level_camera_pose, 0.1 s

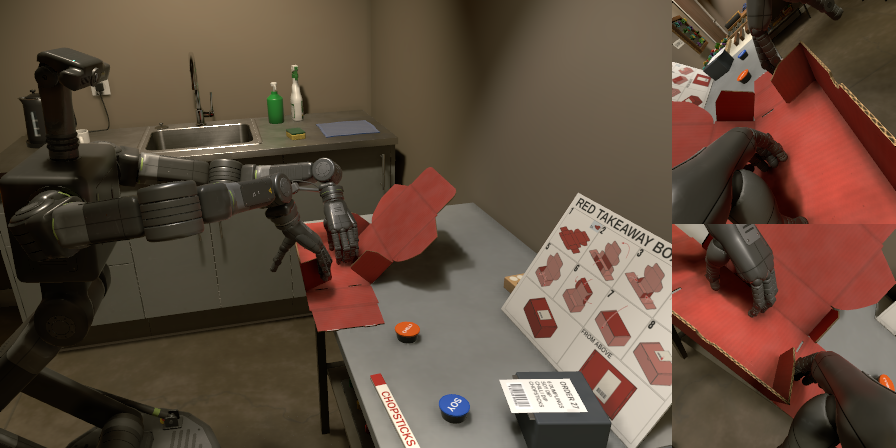R -108 614 1140, -26 97 -1, 94 26 24, 96, tips 15 -12 123, 21 106 124, 4 106 125, -13 107 121, -28 104 102. L -21 663 1319, 1 100 -1, -30 1 95, 67, tips 15 -5 124, 21 -87 125, 4 -87 125, -12 -89 122, -28 -91 109. Base. Camera 1530, -1 40 92, 100 3 0
R473654535474597499594526524096t500500500i500500500m500500500r500500500l500500500 L495666580501600499470501595067t500500500i500500500m500500500r500500500l500500500 B500500500

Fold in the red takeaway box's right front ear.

R468654543465593494591536519096i501502499m500501500 L494669580500600500470500595066t500498500m500500501
